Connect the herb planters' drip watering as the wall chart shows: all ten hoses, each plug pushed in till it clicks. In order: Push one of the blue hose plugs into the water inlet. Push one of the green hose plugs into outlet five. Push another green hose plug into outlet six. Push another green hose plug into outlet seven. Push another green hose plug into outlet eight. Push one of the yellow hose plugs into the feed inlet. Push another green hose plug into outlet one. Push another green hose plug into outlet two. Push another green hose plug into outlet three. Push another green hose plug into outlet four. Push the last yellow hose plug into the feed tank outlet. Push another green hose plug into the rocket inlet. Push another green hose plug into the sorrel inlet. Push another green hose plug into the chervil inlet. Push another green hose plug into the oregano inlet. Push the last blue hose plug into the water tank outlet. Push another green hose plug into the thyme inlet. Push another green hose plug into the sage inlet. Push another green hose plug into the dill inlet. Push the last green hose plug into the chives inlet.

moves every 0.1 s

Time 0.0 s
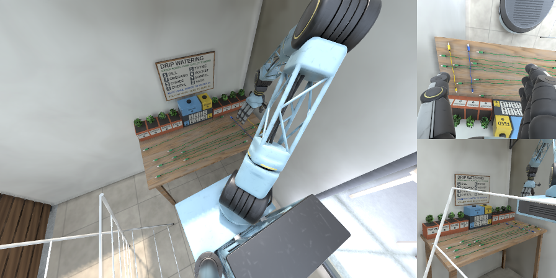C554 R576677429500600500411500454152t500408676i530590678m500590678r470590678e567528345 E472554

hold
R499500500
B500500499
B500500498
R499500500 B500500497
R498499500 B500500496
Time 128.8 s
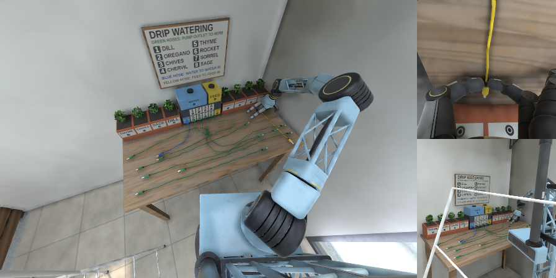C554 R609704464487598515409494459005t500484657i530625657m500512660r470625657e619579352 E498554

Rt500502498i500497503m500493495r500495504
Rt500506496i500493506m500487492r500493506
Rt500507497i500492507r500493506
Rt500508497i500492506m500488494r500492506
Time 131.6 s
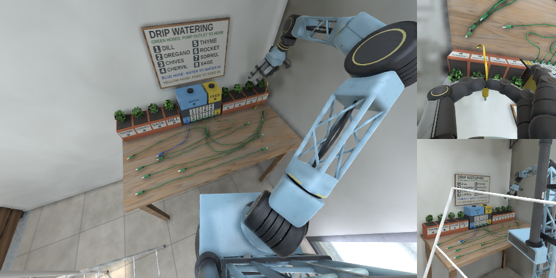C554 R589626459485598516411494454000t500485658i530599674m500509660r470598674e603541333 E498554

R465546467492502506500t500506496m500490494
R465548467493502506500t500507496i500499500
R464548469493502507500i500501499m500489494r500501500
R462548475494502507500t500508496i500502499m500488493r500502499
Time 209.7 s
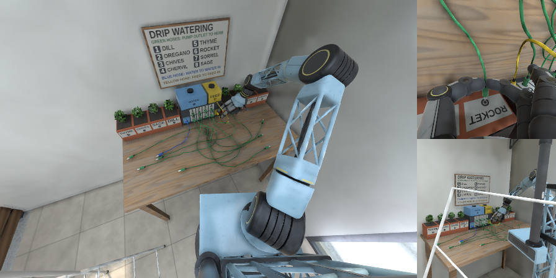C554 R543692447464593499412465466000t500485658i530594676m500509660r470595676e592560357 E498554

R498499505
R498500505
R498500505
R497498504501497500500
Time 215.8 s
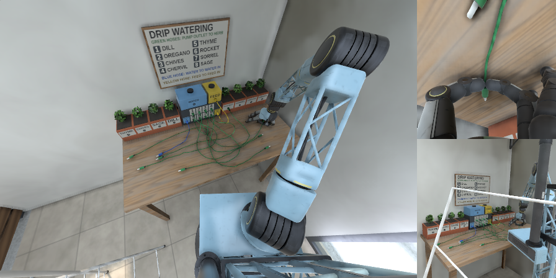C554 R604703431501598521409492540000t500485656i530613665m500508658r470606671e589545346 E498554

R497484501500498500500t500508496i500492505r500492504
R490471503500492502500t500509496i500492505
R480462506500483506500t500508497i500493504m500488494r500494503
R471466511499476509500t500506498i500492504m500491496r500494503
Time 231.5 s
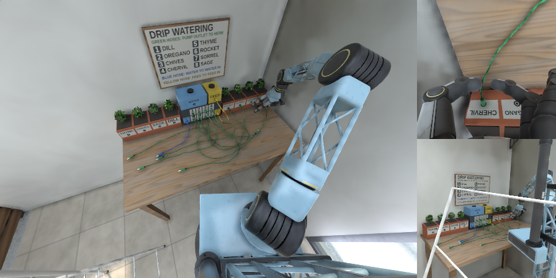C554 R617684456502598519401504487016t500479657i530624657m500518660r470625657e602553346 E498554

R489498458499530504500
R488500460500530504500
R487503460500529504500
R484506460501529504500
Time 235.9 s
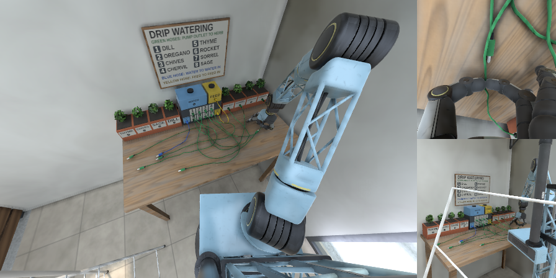C554 R600697422505598520424491564000t500487657i530605671m500507660r470599675e581537341 E498554

R504474520503493504500t500508496i500492505m500486491r500498501
R506483527504492506500t500509495i500491504m500484490
R510493531505491506500i500494503
R514503531505491506500i500496502
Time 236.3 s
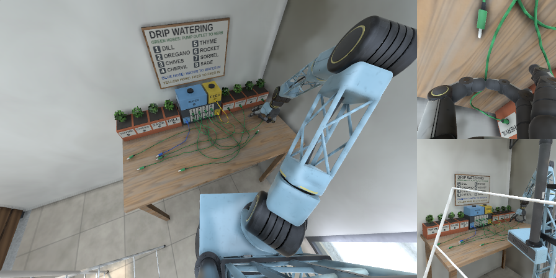C554 R603691433496597526417482554000t500487657i530596676m500507661r470598676e593539337 E498554

R517511528504492506500i500498501r500499500
R519517524504493506500
R517519519503494505500r500499500
R513518513502496503500r500498501
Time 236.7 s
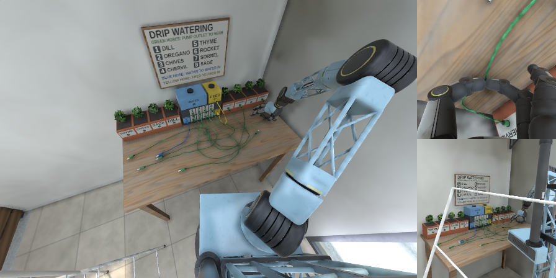C554 R609698442487595528414475545000t500487657i530594676m500507661r470596676e609551339 E498554

R508514507t500508496i500503498m500486491r500501499
R504507502501500501500t500502498i500515492m500496495r500513493
Rt500495500i500522488m500507499r500517491
Rt500493500i500519488m500511499r500521487
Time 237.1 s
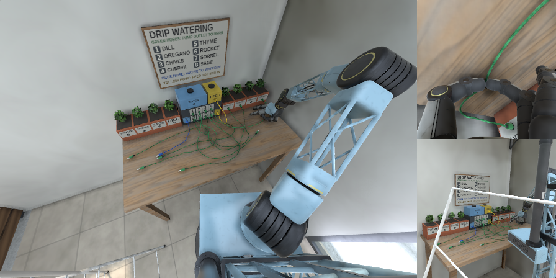C554 R611701443485595529414473544001t500485657i530612667m500510659r470610669e613555340 E498554

Rt500492501i500515489m500512500r500515489
Rt500493501i500509492
Rt500497501i500511491m500503501r500507493
Rt500499500
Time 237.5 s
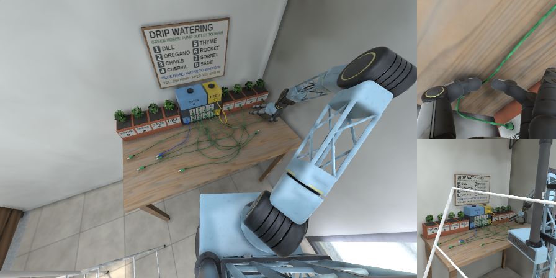C554 R611701443485595529414473544018t500478658i530622659m500520660r470622659e613555340 E498554

Rt500501500i500505496m500499500
Ri500501499
Rr500501500
Rr500500501
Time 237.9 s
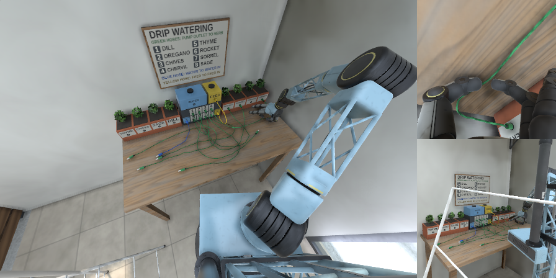C554 R611701443485595529414473544017t500479658i530623658m500519660r470625656e613555340 E498554

Rr500500501
R495491494500501499500i500502498
R487475482499502498500
R478464467498505496500
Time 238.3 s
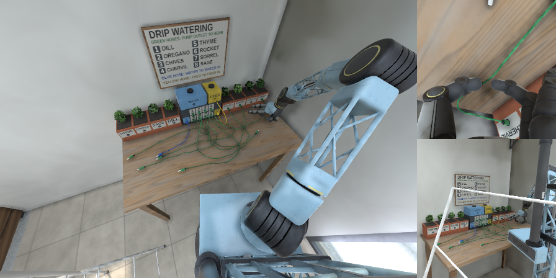C554 R607695439488595529415475546016t500479658i530623659m500519660r470624658e610550337 E498554

R473465456496509494500i500503497e459451475
R470475451495511493500e457456476
R468488450494512492500e456465482
R466499449493512492500e456473490
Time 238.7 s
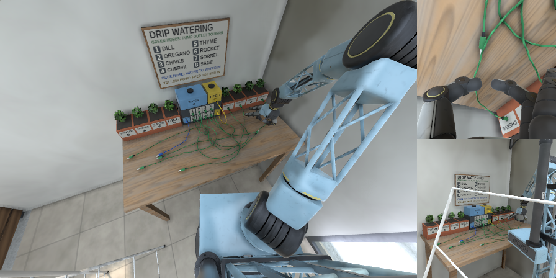C554 R596686419501597524421486560016t500479658i530622659m500519660r470623658e593532328 E498554

R468511458494510494500e460484500
R472518469496506496500
R482516483497503498500
R492507493
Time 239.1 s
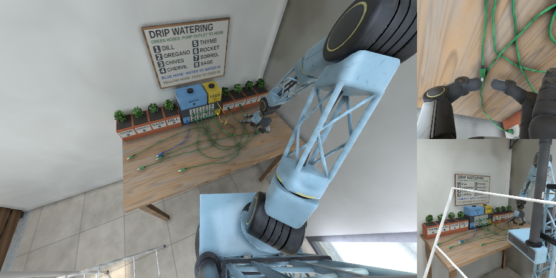C554 R586691408508598519426493567016t500479658i530622659m500519660r470623658e579527329 E498554

hold
hold
hold
hold
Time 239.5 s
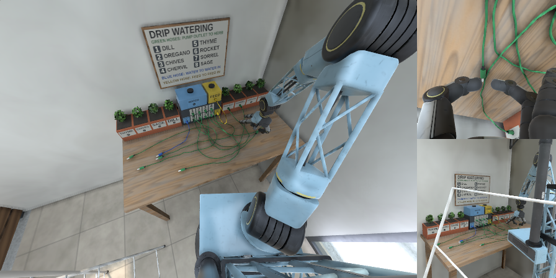C554 R586691408508598519426493567016t500479658i530622659m500519660r470623658e579527330 E498554

R499516496
R497531493
R498534494
R499524498
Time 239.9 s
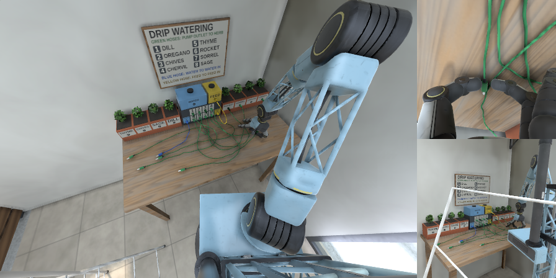C554 R585702406508598519426493567016t500479658i530622659m500519660r470623658e577532336 E498554

R500512499
R500505500
Rt500503501i500502498m500501501
Rt500504501
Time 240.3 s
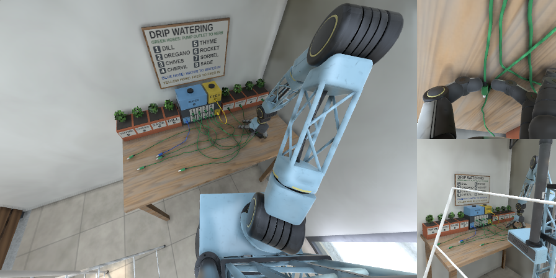C554 R585703406508598519426493567015t500481657i530622660m500519659r470623658e576533338 E498554

Rm500501501
Rt500503501i500503497
Rt500503501m500501501
hold
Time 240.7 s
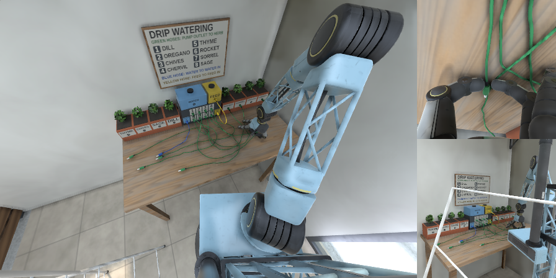C554 R585703406508598519426493567011t500485657i530621660m500519658r470623658e577533338 E498554

Rt500502501m500502502
Rt500502501
Rt500502501
Rt500502501
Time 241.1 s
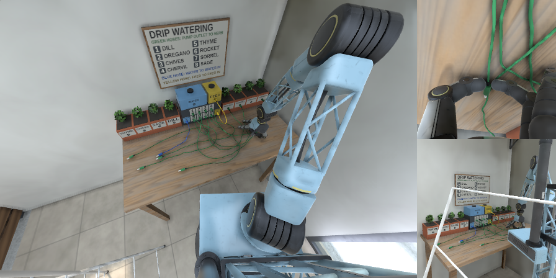C554 R585703406508598519426493567009t500487657i530621660m500520658r470623658e577533338 E498554

Rt500502501
Rt500502501
Rt500502501
Rt500502501
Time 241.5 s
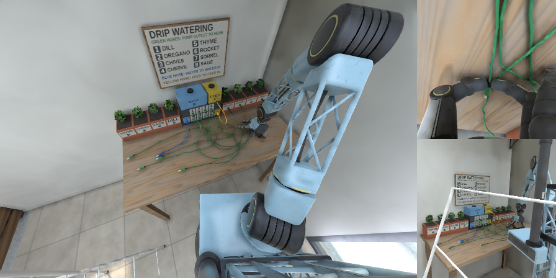C554 R585703406508598519426493567007t500489657i530621660m500520658r470623658e577533338 E498554

Rt500502501
Rt500502501
Rt500498500m500501501
Rt500501499i500502498m500495499r500499500
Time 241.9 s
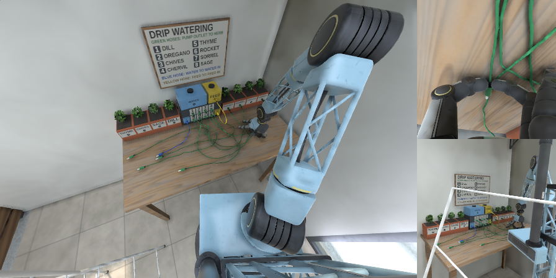C554 R585703406508598519426493567005t500491657i530621660m500519658r470623658e577533338 E498554

Rt500504497i500498501m500490496r500496504
Rt500507496i500495504m500487495r500492506
Ri500493505r500492506
Ri500494505r500492506
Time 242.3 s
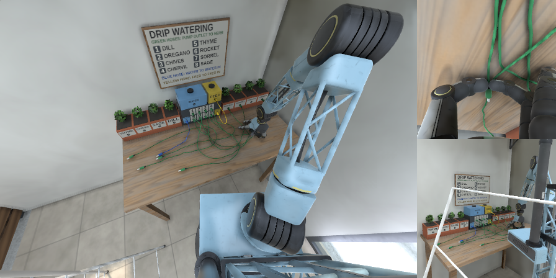C554 R585703406507598519426492567000t500492656i530615665m500515657r470615665e577533338 E498554

Rt500504498m500494499r500492505
Rt500502499i500497502m500498500r500493505
Rt500501500i500499500m500500501r500497502
Ri500501499
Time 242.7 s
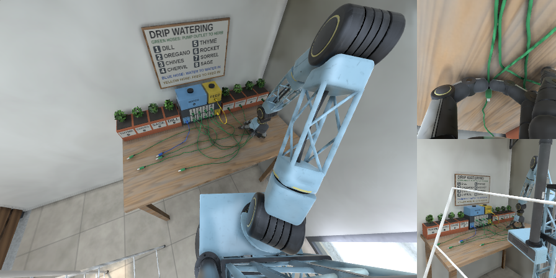C554 R585703406507598519426492567001t500492656i530616665m500516657r470610669e577533338 E498554

Ri500499501m500499501r500502498
R501499500i500497502r500503498
R501489501i500499501r500503498
R502478504500497500500i500501499
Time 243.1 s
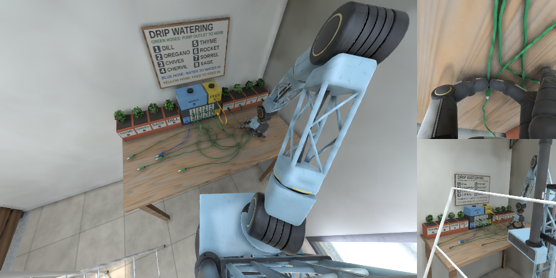C554 R585701406507598519426493567001t500492657i530615665m500516658r470613666e577532337 E498554

R505471510501491502500i500500499m500498500e523490477
R508471515501486503500t500502499i500501499m500497499r500499501e531494477
R509473518501484504500t500503499i500497502m500496498r500498501e533498480
R509478524501482505500i500494504m500496498e536505487
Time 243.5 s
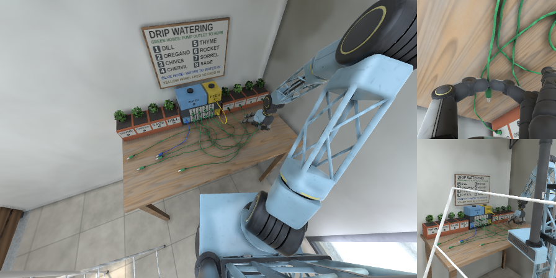C554 R588689412500598521415489551000t500492657i530615665m500515659r470612667e587529328 E498554

R511484530501480506500t500504499i500494504m500495498e540514495
R513490536500477507500t500504498i500495503m500494497r500496502e548525501
R513495540500474507500t500505498i500496503m500493497r500495503
R513499543500473508500t500505497i500495503m500492496r500495503e552544514
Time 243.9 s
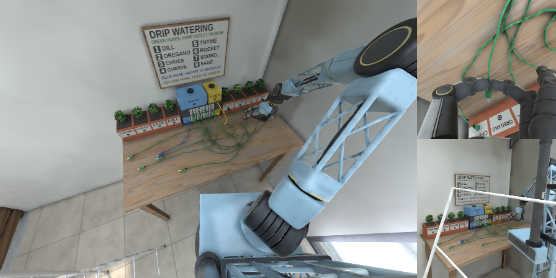C554 R592685427485597518404481520000t500493657i530608669m500515659r470607670e605538328 E498554

R511504544500473508500i500495503m500491496r500496503e539548523
R508507544499473508500t500506496m500490495r500496502e522548532
R505510544498474507500i500496502m500489495r500496502e506547540
R503511545498476506500t500507496i500496502m500488494r500495502e493546546
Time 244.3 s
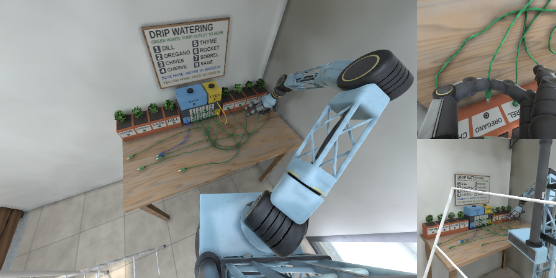C554 R595688445469595506406471484000t500493657i530603672m500515659r470602672e615558340 E498554

R499513545498480505500t500508495i500495502r500496502e484546547
R496513544499483504500i500495502m500487493r500496502e484550545
R495512537499488502500i500496502m500486493r500496502
R496510527i500497502r500496502
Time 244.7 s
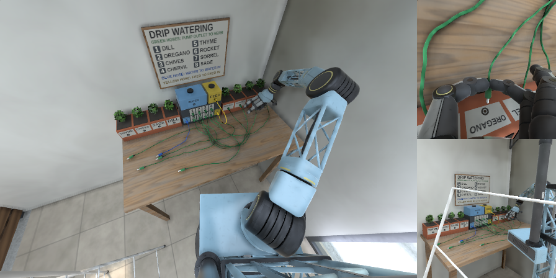C554 R594693461464593496413465465000t500493657i530598675m500515659r470598675e609578358 E498554

R497505515i500497502m500487493
Rm500488494r500497501
Rt500505497i500497501m500493496r500497501
Rt500504497m500495497r500498501
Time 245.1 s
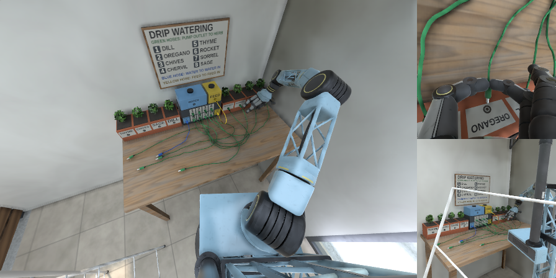C554 R594694464465593496413466465000t500493658i530594676m500515659r470594676e608582361 E498554

R499500500i500499500
R500499502500499500500
R500498503500498500500t500504498
R500497504499497499500
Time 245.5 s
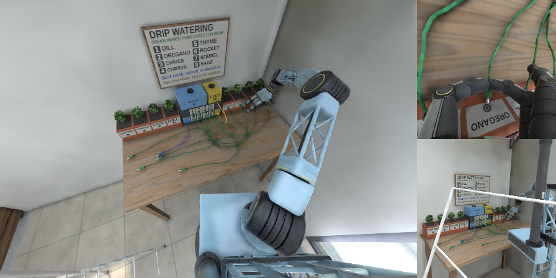C554 R594694464465593496414466463000t500493657i530594676m500515659r470594677e608582361 E498554

R500497505498496499500
R500497506498496499500
R501498505498497499500
R500498504
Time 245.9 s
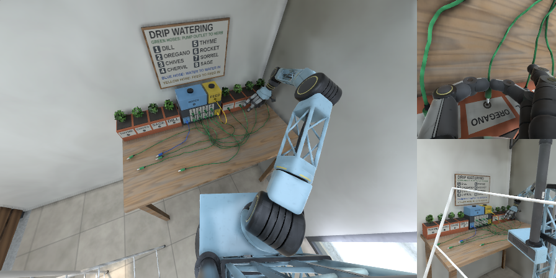C554 R594693467466594491415466460000t500493658i530594676m500515659r470594677e605586365 E498554

R498499505500499500500
R498500505
R498499505
R498498504501500501500
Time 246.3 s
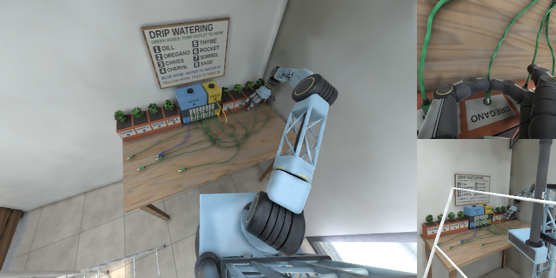C554 R593692469466594491415466459000t500493658i530594676m500515659r470594677e604588366 E498554

R498496503503500501500
R498494502504501502500t500504497i500501500m500493497r500501500
R497493503504501502500t500505496m500492496
R496494504503500502500t500506495m500490495
